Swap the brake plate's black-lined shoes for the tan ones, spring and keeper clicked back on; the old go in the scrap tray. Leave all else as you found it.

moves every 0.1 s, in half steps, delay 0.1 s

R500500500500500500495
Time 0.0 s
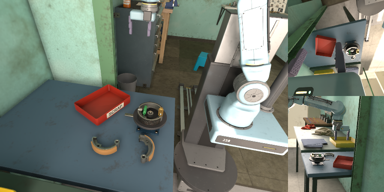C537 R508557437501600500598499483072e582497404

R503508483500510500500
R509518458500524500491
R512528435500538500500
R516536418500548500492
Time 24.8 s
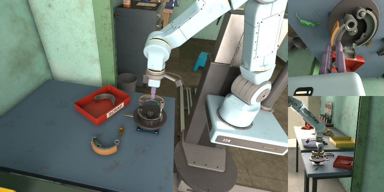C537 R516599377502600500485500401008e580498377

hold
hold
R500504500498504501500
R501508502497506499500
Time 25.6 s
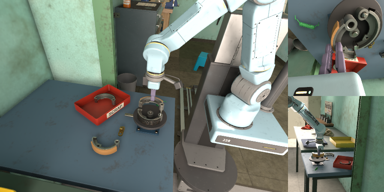C537 R516603377502600499482499402008e578499377

R499532498500498500500
R500516500
R500506500
hold
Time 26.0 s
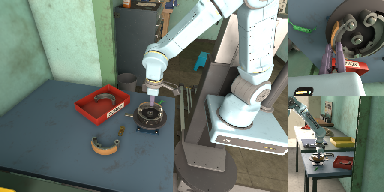C537 R516609377502600499483499401008e574501376

hold
R500502500500500500510
R500502500500500500507
hold
hold
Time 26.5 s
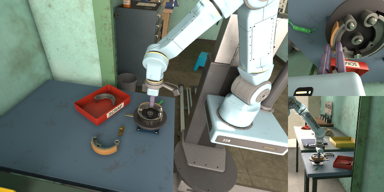C537 R516609377502600499483499401015e574501376

hold
hold
R501474497
R499450491500500500503
R496452472
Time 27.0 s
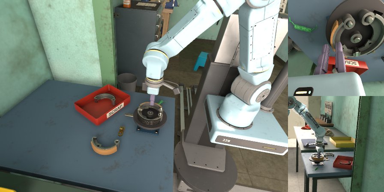C537 R516604376501600499483499401019e577499376

R491474449501498502500
R486490421
R485498404
R486508413501500502500
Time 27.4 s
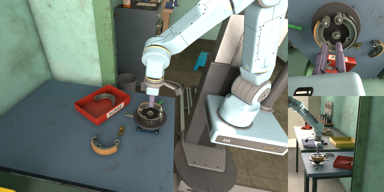C537 R513600361501600500484500401018e578500370

R490512433
R494510466
R498504489498500501500
hold
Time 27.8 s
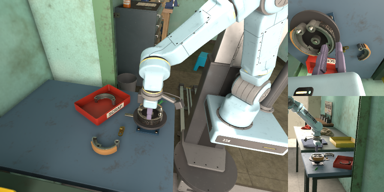C537 R512602352500600500484500401018e577502365

hold
R501524502502500499500
R501542504503500498500e474516493
R501538504
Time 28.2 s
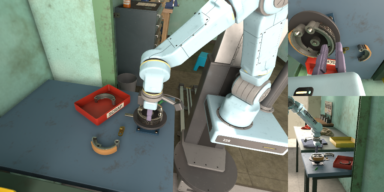C537 R512607352500600501484501401018e574504365

R501518504
R501506502
hold
hold
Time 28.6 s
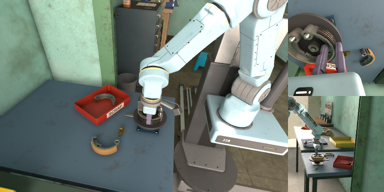C537 R512609353500600501484501401018e573505364

R500500500500500500482
hold
hold
hold
hold
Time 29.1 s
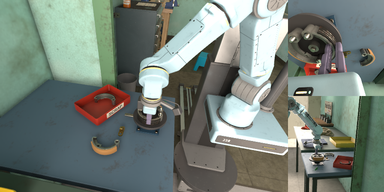C537 R512609353500600501484501401009e573504364

hold
hold
hold
R500472500
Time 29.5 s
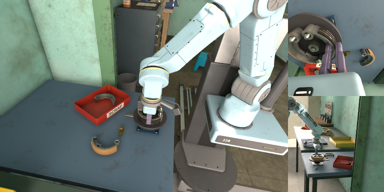C537 R512609353500600501484501401008e573504364

R498442501
R497426502
R488430508
R460454519
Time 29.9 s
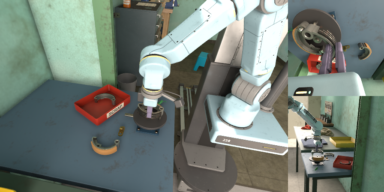C537 R511597353500600501484501401008e579501368

R427482531
R406498540
R398500545
R398500545
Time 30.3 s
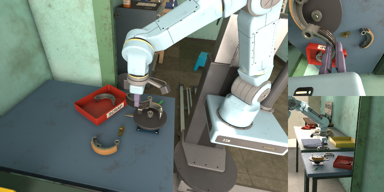C537 R495593360501600501484501401008e566507368

R398500545498500501500
R395500547
R399504547
R413524538
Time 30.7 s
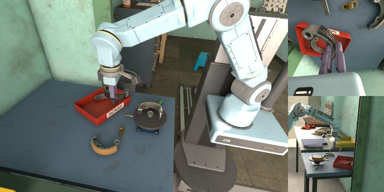C537 R472593370501600500484500401008e548521372

R433548529
R462576515
R488592503
R501586497
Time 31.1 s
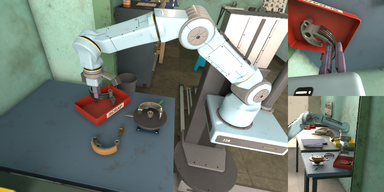C537 R460606375501600500484500401008e538533374

R502568499
R502542499
R500526500
hold
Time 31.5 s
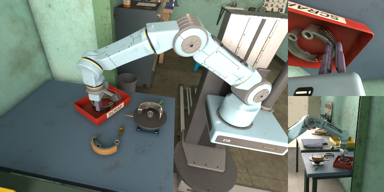C537 R460619375501600500484500401008e536536373

hold
R502502499498500501510
R502502499498500501507
R500502500500500500500
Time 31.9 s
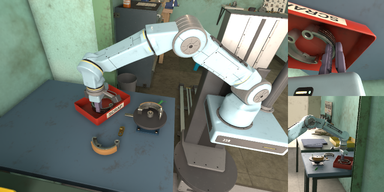C537 R460619375500600500484500401014e536536373

hold
hold
hold
R500496500
R501476497
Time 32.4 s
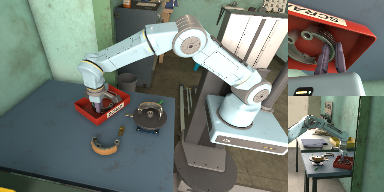C537 R460619375500600500484500401015e536536373

R499452496500500500503
R501438490
R505440482500498500500
R513460454
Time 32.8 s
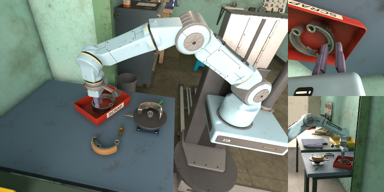C537 R460611374500600500484500401018e538533373

R520486425500496500500
R526500404
R529498402500496500500
R528500400500496500500
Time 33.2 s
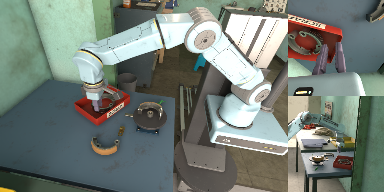C537 R465605357500600500487500401018e544529363

R528504400500496500500
R527516402500496500500
R525528410
R520532428499498498500
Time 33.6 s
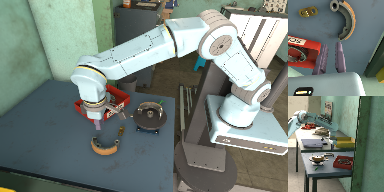C537 R471608336500600500490500401018e547531353

R514530448
R507520474500498500500
hold
hold
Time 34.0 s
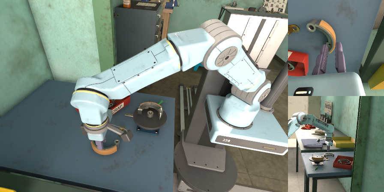C537 R474613326500600500491500400018e547533349

hold
R501522502
R499542503498498501500
R498538504
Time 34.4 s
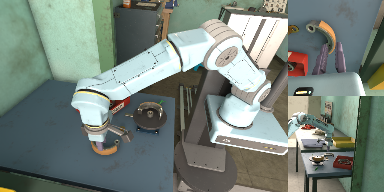C537 R474616326500600500491500400018e546535349

R501518504500500500500
R501506502
hold
hold
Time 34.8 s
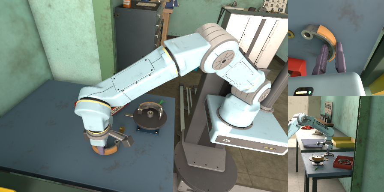C537 R474620327500600500492500400018e546535349

R500500500500500500482
hold
hold
hold
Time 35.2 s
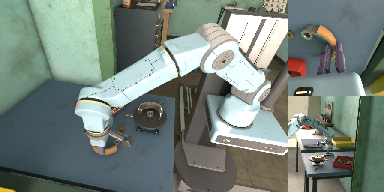C537 R474620327500600500492500400009e546536349

hold
hold
hold
hold
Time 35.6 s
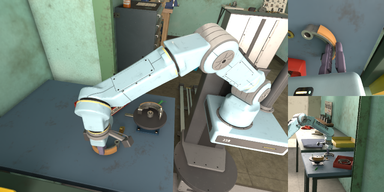C537 R474620327500600500492500400008e546536349

R506474506
R514448510
R530428521500502500500
R545424528
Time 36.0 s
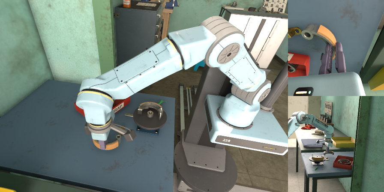C537 R477611329500600499491499400008e550528351

R560430540502504499500
R569448548
R576474551502504499500
R581490555502504499500
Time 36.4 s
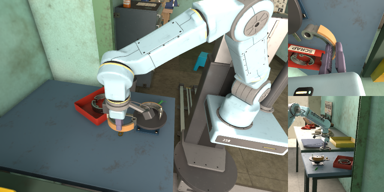C537 R492599339500600500488500401008e564513357

R584498555502504499500
R580500553502504499500
R566500543
R548500533502502499500
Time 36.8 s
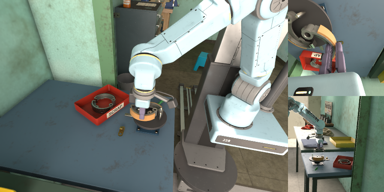C537 R509599350500600501486501401008e576503364

R526500519
R508500505
hold
hold
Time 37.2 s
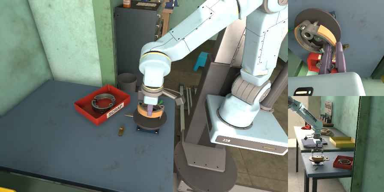C537 R512599353501600501485501401008e578501365

R499504498501498502500
R501512497
R502520499501498502500
R500526500
R498532501
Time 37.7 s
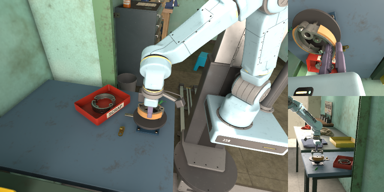C537 R512602352499600502487502401008e577503364

R498538501500502500500
R498530501
R499518503500502500500e489506502
R501506502e494502506
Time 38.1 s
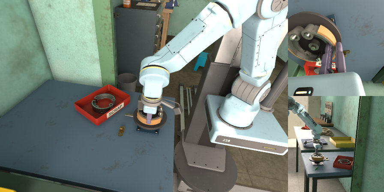C537 R512609353499600502486502401008e574505363

hold
hold
R500504500500500500510
R500504500500500500507
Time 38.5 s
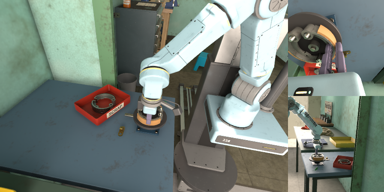C537 R512609353499600502485502401008e573505363

hold
hold
hold
hold
R501474497502502499512
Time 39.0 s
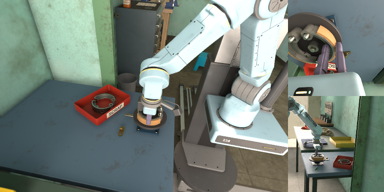C537 R512610353500600502485502401015e573505363

R502450499499504496533
R503446515497508488500
R506462539495514477500
R513480568491522468500
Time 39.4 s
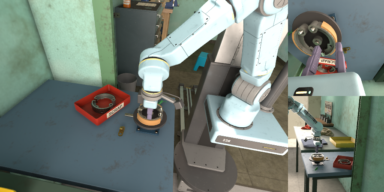C537 R512601355506600501480502402048e575503367

R518494591487528461500
R519502602484532458500
R520504604482532457500
R520510604479532457500
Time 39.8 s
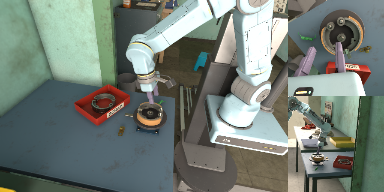C537 R517599374533593486460501408048e565506378

R519522595477530460500
R515552574477528465500
R510576548480522473500
R504576524486514483500
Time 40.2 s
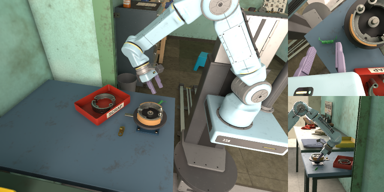C537 R520607393552576462441500420048e550517390

R501560509493508490500
R500534500498504497500
hold
R500500500500500500500
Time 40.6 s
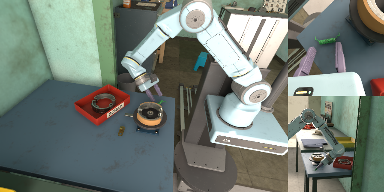C537 R520618395554571455436500423048e544523393

hold
hold
R509512492
R517522486
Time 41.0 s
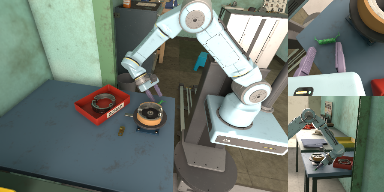C537 R520618395554571455436500423048e544523392

R518520488
R511512495
R506504498
hold
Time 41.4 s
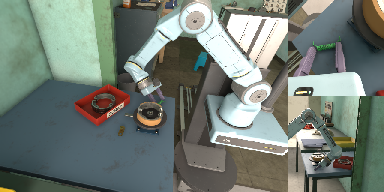C537 R524622393555571455436500423048e543523391

R500500500
R498500501500500500460
R500500500500500500460
R500500500500500500460
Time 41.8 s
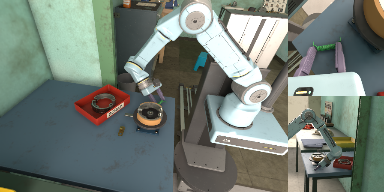C537 R524622393554571455436500423042e543523391

R500500500500500500490
R500500500500500500490
R500500500500500500490
hold
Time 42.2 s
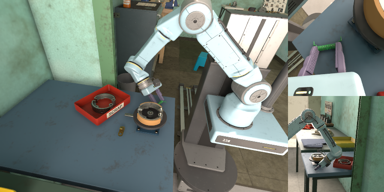C537 R524622393555571455436500423041e543523391

hold
R498472497503496505500
R497442492509494511500
R494418483517490522500
R488408474524484532500
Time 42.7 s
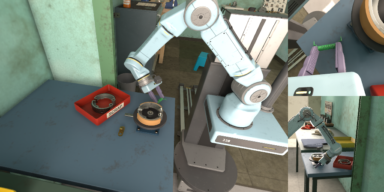C537 R523614391551576460439500421041e552514387

R483410463530478542500
R477426453533476550500
R472454442532474556500
R471478438529474560500
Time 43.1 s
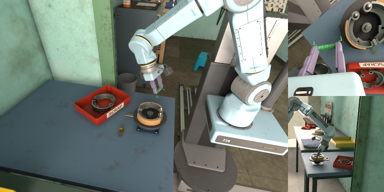C537 R519596383526596487453500412041e575500377

R468492437528474561500
R468498440525476560500
R470504443519476559500
R474508450516478554500
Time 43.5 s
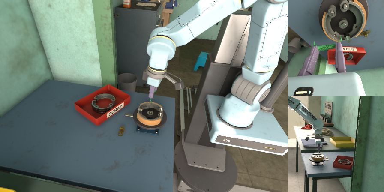C537 R512594369481598507471501404041e589496371

R479518461512482545500e519502464
R489538476507486533500
R496538491504492521500
R501520497
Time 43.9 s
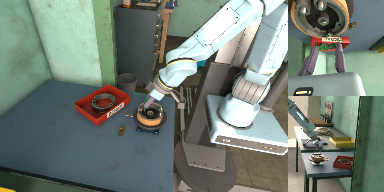C537 R509600362452587509484501401041e591498362

hold
R499502503500500500500
hold
hold
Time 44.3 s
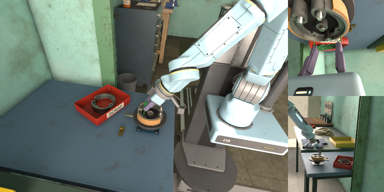C537 R508601361449586509484502401041e591498361

R501514504
R501528504499500498500
R499532503
R500524500
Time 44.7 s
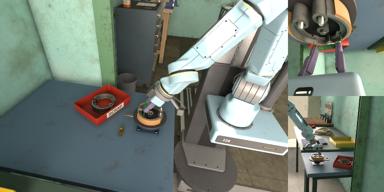C537 R509604362450586509484501401041e589499360

R500514500
hold
hold
R498510501
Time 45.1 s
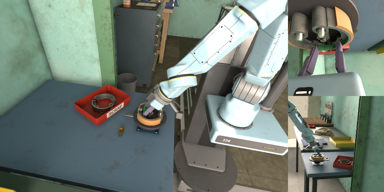C537 R508607362450586509484501401041e587500358

R498516501
R497518502
R495522503
hold
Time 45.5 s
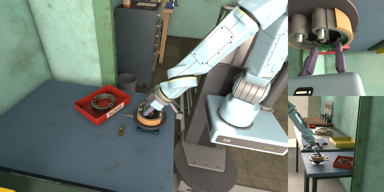C537 R509607362449586509484501401041e587501357

hold
R497510502
R501502502
R501498502
